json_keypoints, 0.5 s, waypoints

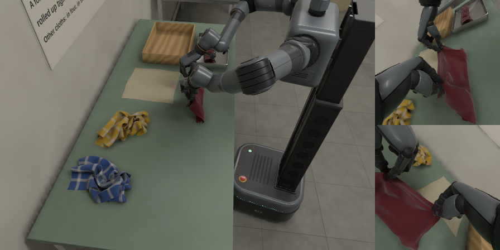R 538 58 106, 0 1 -100, 87 49 1, 0, tips 16 41 124, 24 49 124, 6 50 125, -14 43 56. L 475 198 105, 0 -1 -100, -74 67 -1, 0, tips 17 -38 124, 24 -52 125, 6 -48 125, -14 -42 56. Base. Camera 164 1127 963, 23 -64 -73, -94 -34 1
{"right": {"points": [537.9, 57.7, 226.4, 529.7, 53.5, 106.4, 547.1, 63.2, 106.5], "thumb": [16.3, 41.0, 124.3], "index": [23.6, 48.9, 123.8], "middle": [5.6, 49.8, 125.5], "ring": [-13.5, 42.6, 56.2]}, "left": {"points": [474.2, 198.2, 225.4, 467.1, 204.3, 105.4, 481.9, 190.8, 105.5], "thumb": [16.6, -38.3, 123.8], "index": [23.9, -51.9, 124.9], "middle": [5.6, -48.2, 125.2], "ring": [-13.5, -42.5, 56.4]}, "base": [0.0, 0.0, 0.000]}

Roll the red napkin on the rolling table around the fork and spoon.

{"right": {"points": [560.0, 63.6, 219.6, 551.6, 59.4, 99.5, 569.4, 69.3, 99.7], "thumb": [20.4, 67.4, 113.0], "index": [22.9, 39.0, 119.3], "middle": [5.6, 37.0, 118.3], "ring": [-13.4, 42.4, 56.4]}, "left": {"points": [489.5, 203.7, 213.7, 482.8, 209.8, 93.7, 498.0, 196.8, 93.8], "thumb": [19.5, -63.0, 113.7], "index": [22.8, -38.9, 119.6], "middle": [5.6, -36.2, 118.2], "ring": [-13.3, -41.7, 56.8]}, "base": [-0.1, 0.0, 0.000]}
